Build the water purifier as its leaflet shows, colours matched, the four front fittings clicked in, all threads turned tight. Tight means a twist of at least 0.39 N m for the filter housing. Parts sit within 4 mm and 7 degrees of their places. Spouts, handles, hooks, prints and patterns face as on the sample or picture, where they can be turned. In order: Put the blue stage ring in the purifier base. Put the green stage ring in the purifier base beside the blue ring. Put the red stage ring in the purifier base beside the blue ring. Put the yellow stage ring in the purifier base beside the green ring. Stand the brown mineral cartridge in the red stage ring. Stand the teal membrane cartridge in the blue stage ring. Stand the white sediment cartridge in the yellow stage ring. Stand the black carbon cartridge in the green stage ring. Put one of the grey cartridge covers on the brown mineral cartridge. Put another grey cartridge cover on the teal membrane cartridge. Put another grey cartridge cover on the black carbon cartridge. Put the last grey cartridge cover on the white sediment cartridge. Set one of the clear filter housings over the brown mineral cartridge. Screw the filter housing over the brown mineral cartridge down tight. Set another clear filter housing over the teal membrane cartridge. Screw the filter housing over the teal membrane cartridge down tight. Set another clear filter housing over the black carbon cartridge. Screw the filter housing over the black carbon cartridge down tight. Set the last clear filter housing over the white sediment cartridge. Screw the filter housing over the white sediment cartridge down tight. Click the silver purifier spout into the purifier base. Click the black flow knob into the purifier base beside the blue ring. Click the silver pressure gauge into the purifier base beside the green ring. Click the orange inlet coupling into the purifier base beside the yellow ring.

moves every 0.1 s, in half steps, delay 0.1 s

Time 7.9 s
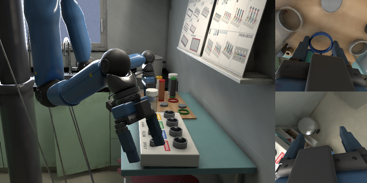C516 R507581385537588470437500422094e428563447 L515608579504600501520500402061e436562560

L506394502507502474500
L508394498507504474500
L511402478505508476500
L517418454505514478500
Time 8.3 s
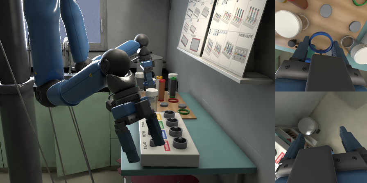C516 R507581385537588470437500422094e428563447 L516585580523597506518502402061e433562559

L520450425502518486500
L521484403498520496500
L523506395496522502500
L521518395494520506500
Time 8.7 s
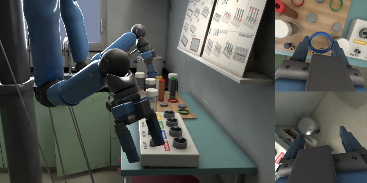C516 R507581385537588470437500422094e428563447 L520574564534594504506502400061e434562557

L519522397496520510500
L519522397498520510500
L519524397498520510500
L517524398498520512500
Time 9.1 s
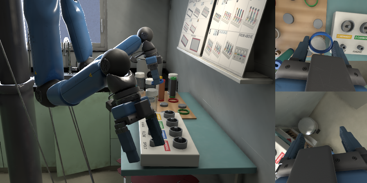C516 R507581385537588470437500422094e428563447 L525578541527596497491500400061e440561553

L517522398500520514500
L517522398502520514500
L517522398504520516500
L517520400504518518500
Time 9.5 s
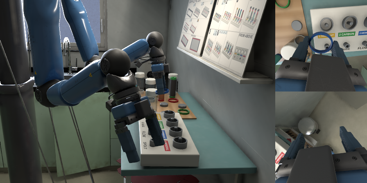C516 R507581385537588470437500422094e428563447 L529583518517598495475499403061e449557545

L515520402506518518500
L515522402506520516500
L519520399504520510500
L519520401500518504500
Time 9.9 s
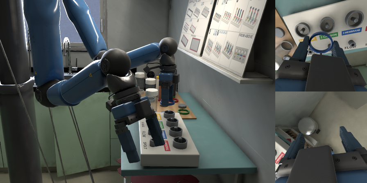C516 R507581385537588470437500422094e428563447 L532588496503600499461500408061e462549533

L519522403498518500500
L518526412498518498500
L514534438500514498500
L509538464500510500500
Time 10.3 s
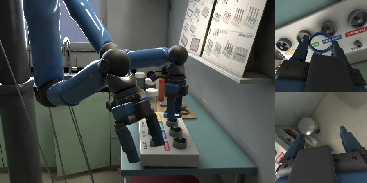C516 R507581385537588470437500422094e428563447 L536594475501600499449500414061e470539521

L504534484500506500500
L502524498500502502500
L500512502
hold
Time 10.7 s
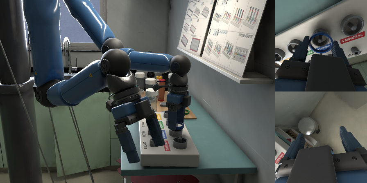C516 R507581385537588470437500422094e428563447 L537601470500600500445500417061e473535516

hold
hold
L500502500
L502506502
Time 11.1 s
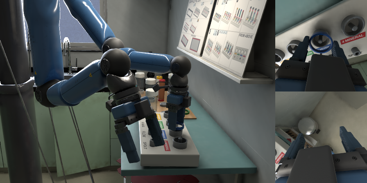C516 R507581385537588470437500422094e428563447 L537601470500600500445500417061e473534516

L502508502
L502510502
L500510500
L500510500
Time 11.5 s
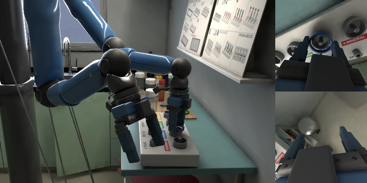C516 R507581385537588470437500422094e428563447 L538604470500600500445500417061e474534516

L500510500
L500510500
L500508500
L500508500
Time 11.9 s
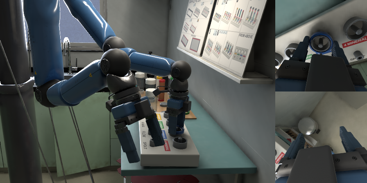C516 R507581385537588470437500422094e428563447 L538606470500600500445500417061e474533516

L498510500
L500510500
L500510500
L500508500
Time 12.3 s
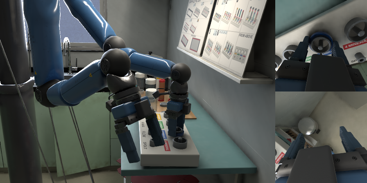C516 R507581385537588470437500422094e428563447 L538608470500600500445500417061e475533516

L500508500
hold
hold
L498500500500502500510
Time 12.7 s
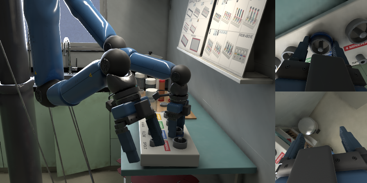C516 R507581385537588470437500422094e428563447 L538610470500600500445500417061e475532515

L498500500500502500508
L500500500500500500500
hold
hold
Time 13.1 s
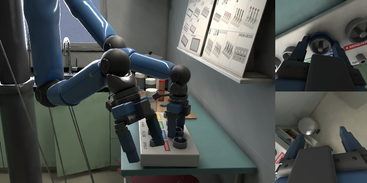C516 R507581385537588470437500422094e428563447 L538610470500600500444500417069e475532515

hold
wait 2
L500482502
L500464506500498498500
L507450524498494496500
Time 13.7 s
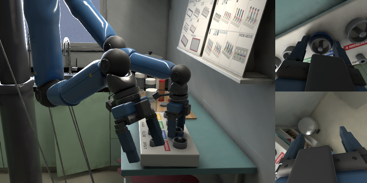C516 R507581385537588470437500422094e428563447 L538608470500600500444500417069e475533516

L513446546496492496500
L520460574498490496500
L525480597498490498500
L529496605498490498500
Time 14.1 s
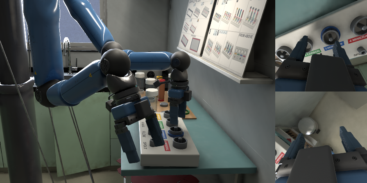C516 R507581385537588470437500422094e428563447 L541598480503600498449500414069e471540523

L529506605500490498500
L529508605500490498500
L529508605500488496500
L529506605500488496500
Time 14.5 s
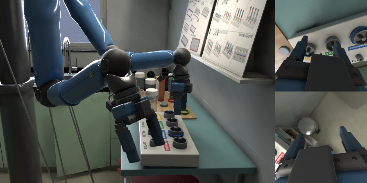C516 R507581385537588470437500422094e428563447 L547598503505600497456500410069e470545535

L527508605500490496500
L529506605500490496500
L529508605500488498500
L529510605500488496500
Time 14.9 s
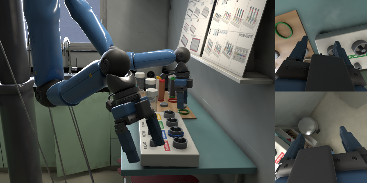C516 R507581385537588470437500422094e428563447 L553600527508600497464500407069e471547545

L529512603500490494500
L526526593500490494500
L522540579500490492500
L513544552500492496500
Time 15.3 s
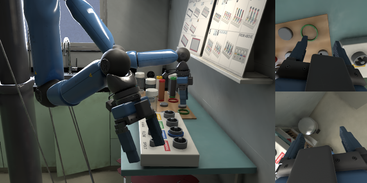C516 R507581385537588470437500422094e428563447 L560604549512599497472500404069e473546554

L505542526500496502500
L500534508502498504500
L498524500502498504500
L500510498
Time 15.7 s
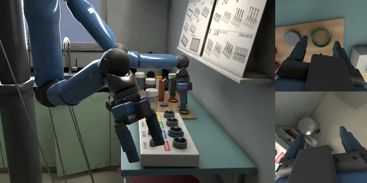C516 R507581385537588470437500422094e428563447 L561613557511599497476500403069e475544557

L500502500500500502500
L498500500
hold
L500500500
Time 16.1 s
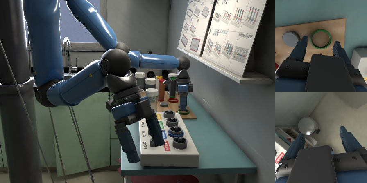C516 R507581385537588470437500422094e428563447 L561614557510599498476500403069e477543557

L500510500
L500520500
L500526500
L500522500
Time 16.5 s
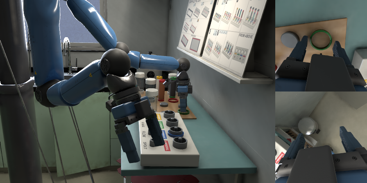C516 R507581385537588470437500422094e428563447 L561617557510599498476500403069e477543557

L500512500
L500504500
hold
L498500500500500500488
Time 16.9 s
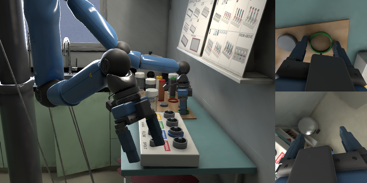C516 R507581385537588470437500422094e428563447 L562620557510599498476500403069e478542557

hold
hold
hold
hold
hold
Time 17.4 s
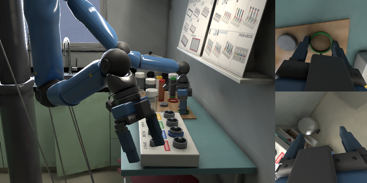C516 R507581385537588470437500422094e428563447 L561620557510599498476500403061e478542557

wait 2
L500484500
L500468498500502498500
L498452490500504494500
L493440476500506492500
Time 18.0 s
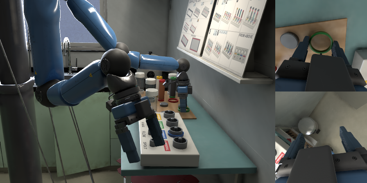C516 R507581385537588470437500422094e428563447 L561615557511599498475500403061e477543557

L483438452500506498500
L472442431500508504500
L468454415500510504500
L466468409500510502500
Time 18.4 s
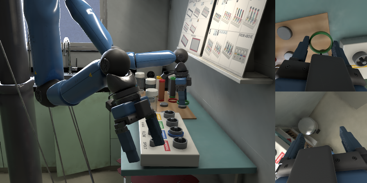C516 R507581385537588470437500422094e428563447 L557602545512599497470501405061e471547553

L466474407498510502500
L464476407498510502500
L466476407500508500500
L466476405500508500500
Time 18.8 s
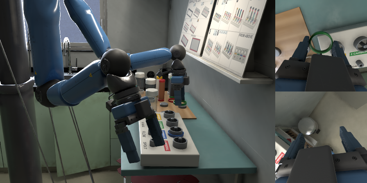C516 R507581385537588470437500422094e428563447 L549596524511599496463501407061e466550546

L464478405498510500500
L464480407498510500500
L466494411500510502500
L472510419500508500500
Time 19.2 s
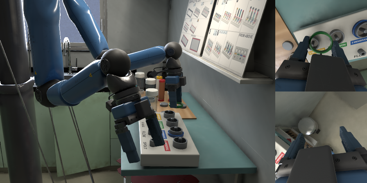C516 R507581385537588470437500422094e428563447 L541592503511599495456501410061e463550538

L479528445498506500500
L487538470498504500500
L496536490500502502500
L498524498502502504500
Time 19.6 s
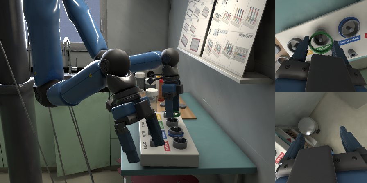C516 R507581385537588470437500422094e428563447 L537599492510599495452500412061e461550533

L500512502
hold
hold
hold
L500500500
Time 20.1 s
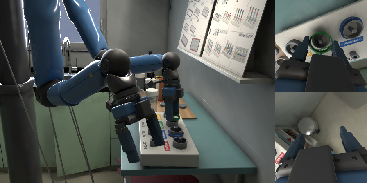C516 R507581385537588470437500422094e428563447 L537601492509599495452500412061e462549533

L500506500
L500510500
L498510502
L498510502
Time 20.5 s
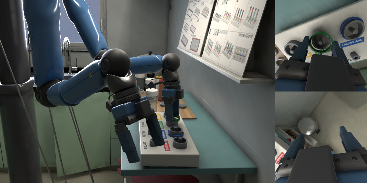C516 R507581385537588470437500422094e428563447 L537603492509599495452500412061e462549533

L500510500
L500510500
L500508500
L498508500
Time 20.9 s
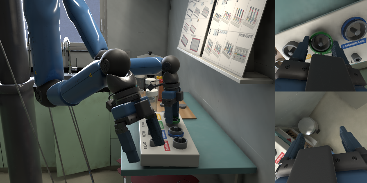C516 R507581385537588470437500422094e428563447 L537605492509599495452500412061e462550533

L498510500
L500510500
L500510500
L500508500
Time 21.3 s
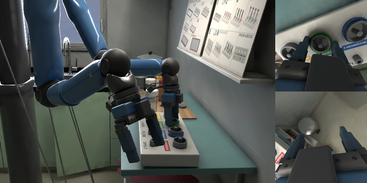C516 R507581385537588470437500422094e428563447 L537607492509599495452500412061e461550533

L500510500
L500508500
L500504500
hold
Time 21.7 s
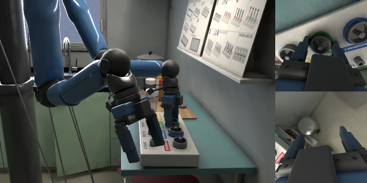C516 R507581385537588470437500422094e428563447 L537609492509599495452500412061e462550533

hold
L498500500500500500510
L498500500500500500507
L500500500
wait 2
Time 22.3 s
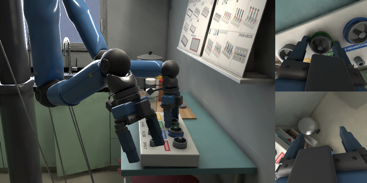C516 R507581385537588470437500422094e428563447 L537609492509599495452500412068e461550533

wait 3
L500484502500496500500
L502466504500492498500
L508454514498484496500
L519450528498476496500
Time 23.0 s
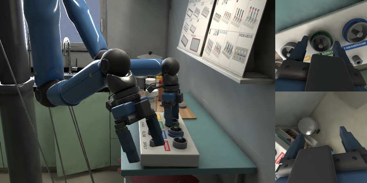C516 R507581385537588470437500422094e428563447 L537606493510599495454500411068e461550533

L531458547498468498500
L542472565498464498500
L544488573500464498500
L542496575500464498500
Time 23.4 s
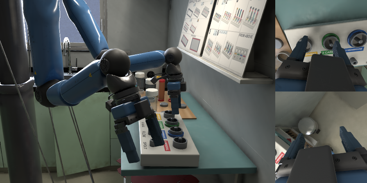C516 R507581385537588470437500422094e428563447 L544597502513599496476499403068e464550536

L538502577500464498500
L534504579500464498500
L530504577500464498500
L528502577500464498500
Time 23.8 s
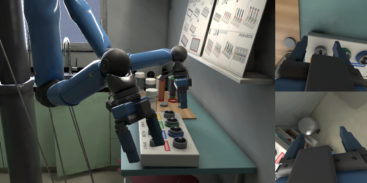C516 R507581385537588470437500422094e428563447 L553597520515599500504499400068e467548542

L526504579500464498500
L522504581502464498500
L518504582502464498500
L514504582500464498500
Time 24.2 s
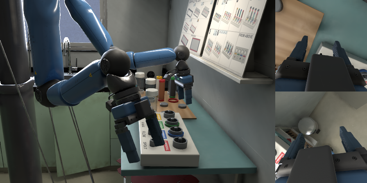C516 R507581385537588470437500422094e428563447 L558598537515599504531499405068e471547547

L512504582502464498500
L508504582502464498500
L504504580500464496500
L502502582502464494500
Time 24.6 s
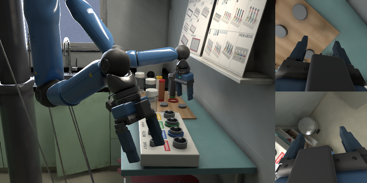C516 R507581385537588470437500422094e428563447 L561599556515598509557499418068e473546554

L498502582502464494500
L496504582502464494500
L492504584502464496500
L488504584502464498500
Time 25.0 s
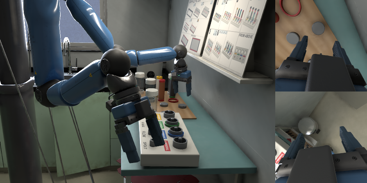C516 R507581385537588470437500422094e428563447 L561600574516598514577496437068e472546560

L486508584500464500500
L482512584500464500500
L480524577502464502500
L480536565502466504500
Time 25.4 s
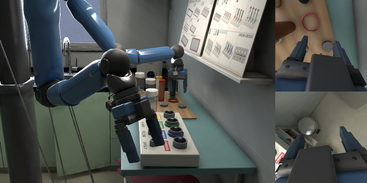C516 R507581385537588470437500422094e428563447 L558602593512598518592496461068e473545566

L485542544500472504500
L493542524500480502500
L494534508500488502500
L498522500500494502500
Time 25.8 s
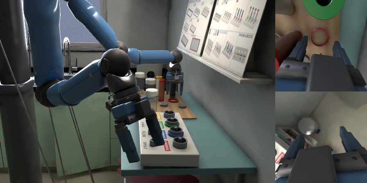C516 R507581385537588470437500422094e428563447 L555611604505598520598499482068e475542571

hold
L498502500
L498500500500500500500
hold
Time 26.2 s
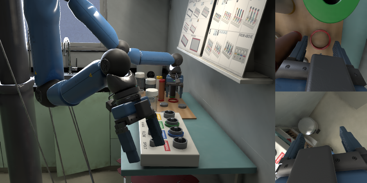C516 R507581385537588470437500422094e428563447 L554614604503598521599500484068e476541571

L500500500
L500510500
L500520498
L500524498
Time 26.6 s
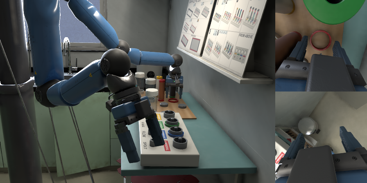C516 R507581385537588470437500422094e428563447 L554616604503598520599500484068e477541571

L500522500
L500514500
hold
hold
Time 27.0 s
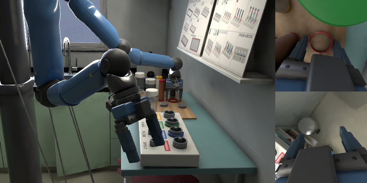C516 R507581385537588470437500422094e428563447 L554620604503598520599500484068e478540571

L498498500500500500489
hold
L500500500
hold
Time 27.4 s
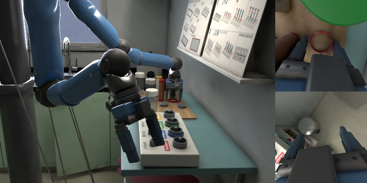C516 R507581385537588470437500422094e428563447 L554620604503598520599500484068e478540571

hold
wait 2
L498500500500500500495
hold
hold
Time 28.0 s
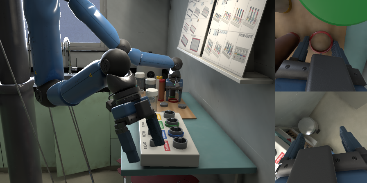C516 R507581385537588470437500422094e428563447 L554620604503598520599500484061e478540571

L500500500
L500496500
L500484500
L500468500500502500500
L500448496500508500500
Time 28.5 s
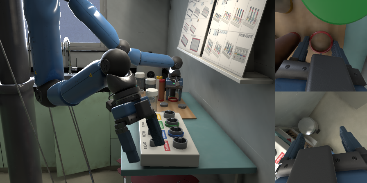C516 R507581385537588470437500422094e428563447 L554617604503598520599500484061e477541571

L500434486500516500500
L497432462500526500500
L494440438500534500500
L492458418500536502500
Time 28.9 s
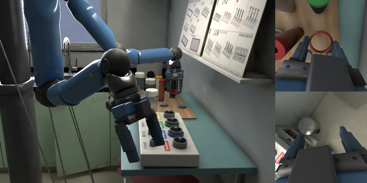C516 R507581385537588470437500422094e428563447 L554603598507598520595499469061e473545569

L492476406500536502500
L491488402500536500500
L489494400500536500500
L489496400500536500500
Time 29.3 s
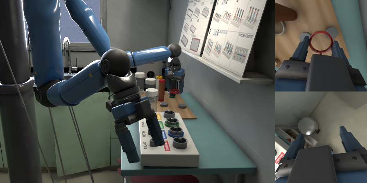C516 R507581385537588470437500422094e428563447 L552598577512598518583500444061e467550561

L491496402498534500500
L489496402498534502500
L489496402500536500500
L491496400500536500500
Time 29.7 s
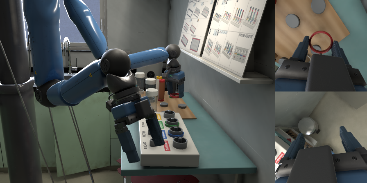C516 R507581385537588470437500422094e428563447 L550597555516598514565500424061e462553553

L489496400500536500500
L489494402498536500500
L489496402498536500500
L491496402500536500500
